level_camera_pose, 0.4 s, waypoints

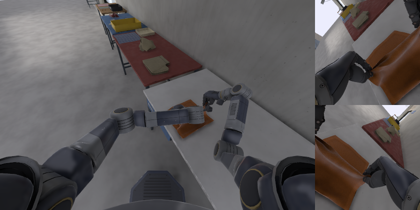R 330 569 454, -1 100 1, -57 -1 82, 0, tips 15 37 125, 22 50 126, 2 49 125, -12 47 122, -28 49 110. L 135 569 351, 0 100 1, 29 1 -96, 2, tips 18 -35 125, 22 -53 126, 9 -52 127, -13 -47 122, -27 -49 109. Base. Head 0 52. Camera 1483, 0 79 62, 100 0 0
R583642364499600501443499582000t500500500i500500500m500500500r500500500l500500500 L534642338500600501529501404002t500500500i500500500m500500500r500500500l500500500 B500500500 E500500

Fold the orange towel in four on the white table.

R580648369502600498443503582000t506542476i496474487m503490494 L531648343501600497532497405000t503457476i496528486m496514492 E499500
